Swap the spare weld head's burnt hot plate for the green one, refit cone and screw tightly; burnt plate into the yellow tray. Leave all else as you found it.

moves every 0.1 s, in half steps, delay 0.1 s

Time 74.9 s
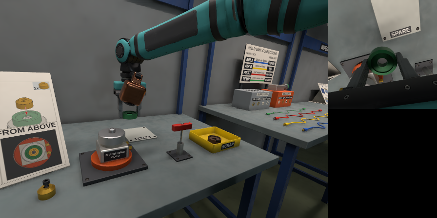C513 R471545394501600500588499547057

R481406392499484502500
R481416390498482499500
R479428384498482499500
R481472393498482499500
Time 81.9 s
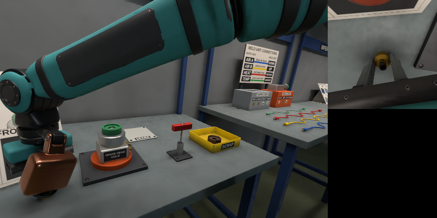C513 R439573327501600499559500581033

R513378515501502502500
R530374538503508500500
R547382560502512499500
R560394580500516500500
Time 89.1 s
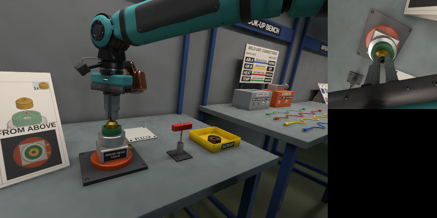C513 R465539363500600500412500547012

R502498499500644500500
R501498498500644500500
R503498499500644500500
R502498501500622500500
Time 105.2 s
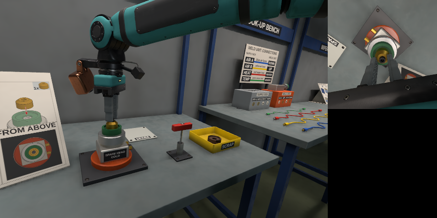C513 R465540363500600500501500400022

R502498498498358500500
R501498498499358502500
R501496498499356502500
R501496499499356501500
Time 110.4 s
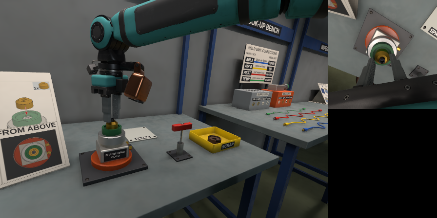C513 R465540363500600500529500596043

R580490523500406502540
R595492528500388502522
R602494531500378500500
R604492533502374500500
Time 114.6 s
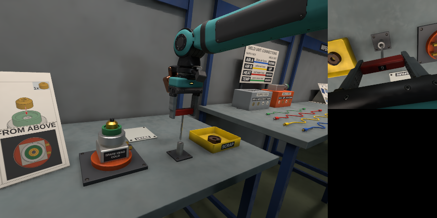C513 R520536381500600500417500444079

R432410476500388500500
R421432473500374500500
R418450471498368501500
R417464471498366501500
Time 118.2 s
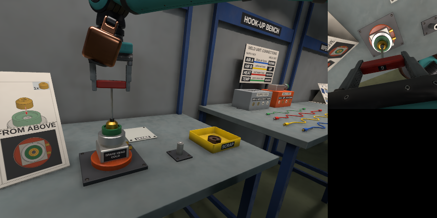C513 R465518363501600500597499522079

R502500498502642502500
R502500498500642502500
R501500498501644502500
R501500497501642502500
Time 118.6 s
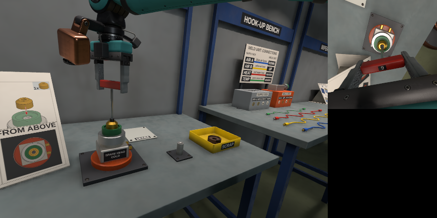C513 R465518363501600499584499445079

R502500499501642502500
R501500498502642501500
R501500498502644501500
R502500499502644501500
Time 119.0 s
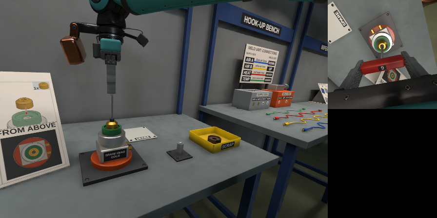C513 R465518363501600499518499402079

R502500498502644502500
R502500498502644502500
R501500497501644502500
R502500499500638500500
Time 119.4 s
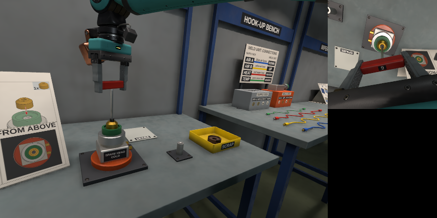C513 R465518363500600500442500419079

R502500499500628500500
R501500498500606500500
R501500498500584500500
R501500498500556500500
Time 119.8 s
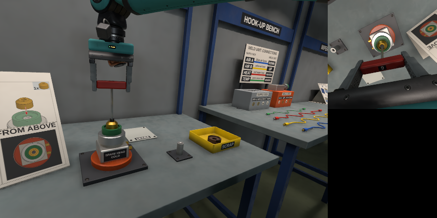C513 R465518363499600500404499473079

hold
R500500498500516500500
hold
hold
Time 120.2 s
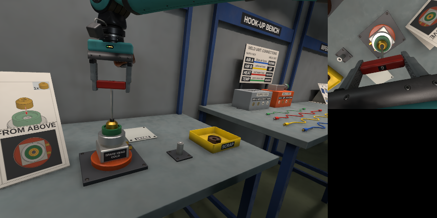C513 R465518363499600500401499489079

hold
R500500498500542500500
R500500498500572500500
R500500498500574500500
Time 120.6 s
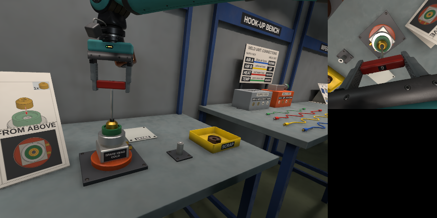C513 R465518363500600500400500498079

hold
hold
hold
hold
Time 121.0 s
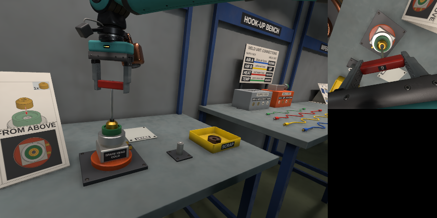C513 R465518363500600501402500522079

hold
R500498498500496502500
R502494500500486502500
R502474500500484502500
R508452500500484502500
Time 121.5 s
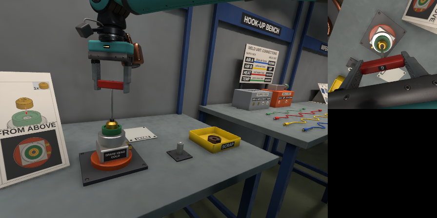C513 R465518363500600500402500519079

R530428507500484502500
R557426515500480502500
R585460526500472500500
R602504533500466500500
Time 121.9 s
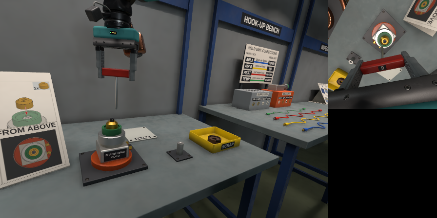C513 R470508365499600500400499509079

R609544534500462500500
R611560534500462500500
R611566532502462500500
R611568534502462498500
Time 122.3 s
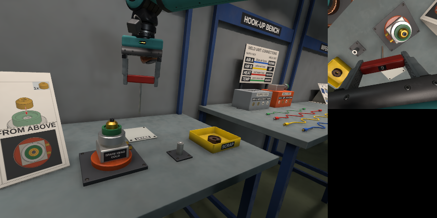C513 R487515370499600499401499488079

R610570532502462498500
R609570534502462498500
R609570532502462501500
R607566532500464500500
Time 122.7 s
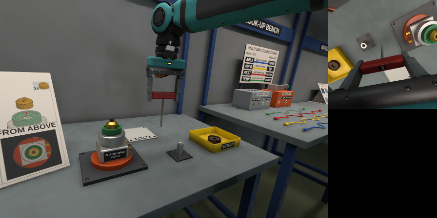C513 R505527376499600500406499467079

R594560527500468500500
R575550522501474498500
R547532514
R524514506
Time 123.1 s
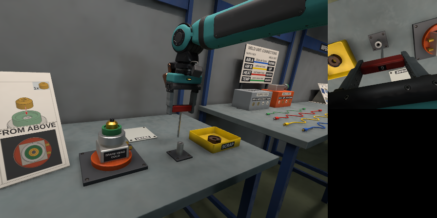C513 R519536381499600499413499451079

hold
hold
hold
R501510498
R501524498
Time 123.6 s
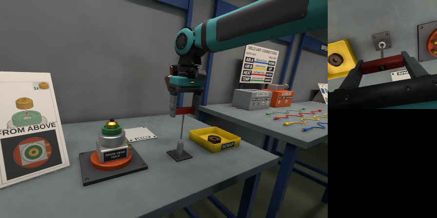C513 R521538381500600500414500449079

R503540499
R501550498
R501554498
R501552498
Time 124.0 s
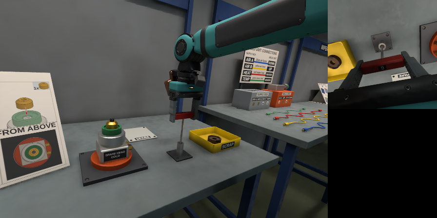C513 R521543381500600500414500449079

R501544498502502501500
R501532498
R501518498
R501508498
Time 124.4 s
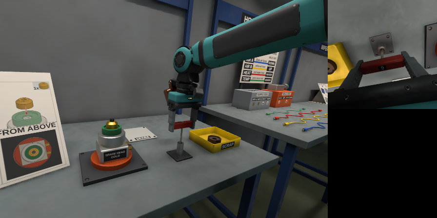C513 R521551381499600500413500450079

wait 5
R501500498
hold
hold
R501500498500500500521
hold
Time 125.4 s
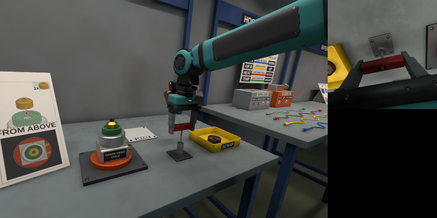C513 R521553381499600500413500450079

hold
hold
R501488498
R501472498500498500500
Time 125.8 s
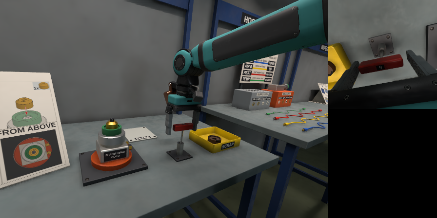C513 R521553381499600500413500450100

R501448498
R501424498
R503406499
R503392499
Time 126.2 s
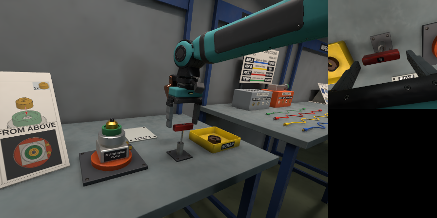C513 R521545381499600500414500449100

R501396498
R501408498
R501434498
R501460498
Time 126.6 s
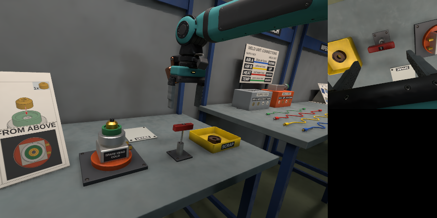C513 R521529381499600500414500450100

R501482498
hold
hold
hold
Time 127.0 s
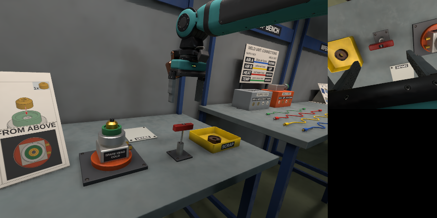C513 R521525381499600500414500450100

hold
hold
hold
hold
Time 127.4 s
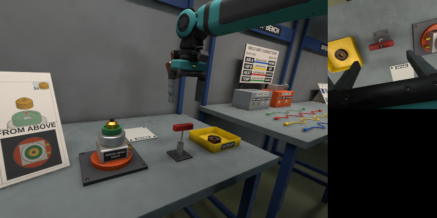C513 R521525381499600500414500450100

hold
hold
hold
hold
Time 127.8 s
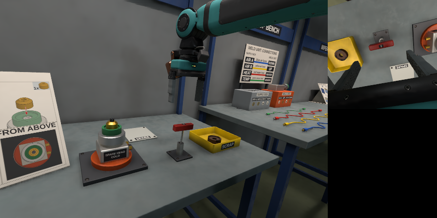C513 R521525381499600500414500450100

done
